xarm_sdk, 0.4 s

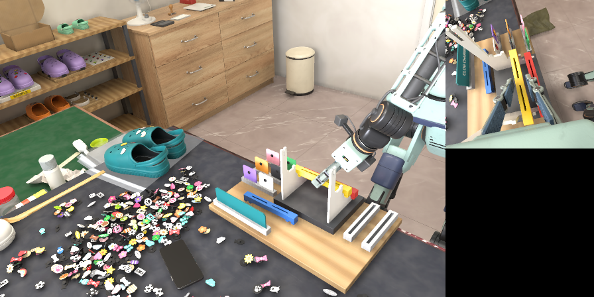R 508 -123 111, 2 -57 -82, -100 -2 0, 33. Base. Camera 1229 339 771, -53 -65 -54, -72 68 -11
arm.set_servo_cartesian([507.9, -122.5, 110.8, -179.7, -34.7, -88.9])
arm.set_gripper_position(201)
base.move(0.0, 0.0, 0.0)

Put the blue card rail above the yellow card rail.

arm.set_servo_cartesian([512.7, -114.1, 155.1, -179.6, -34.6, -88.9])
base.move(0.0, -0.1, 0.0)
